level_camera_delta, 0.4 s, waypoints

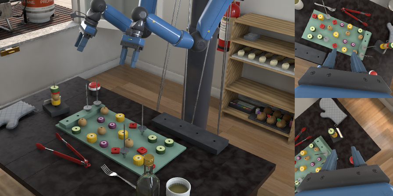R -319 694 1764, -44 88 -17, -36 0 93, 46. L -73 695 1574, -23 88 -41, -87 0 49, 46. Base. Camera 993, 1 48 88, 100 -2 0

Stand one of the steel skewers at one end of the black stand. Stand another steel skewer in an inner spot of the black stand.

R500500500500500500500 L500500500500500500500 B516542488
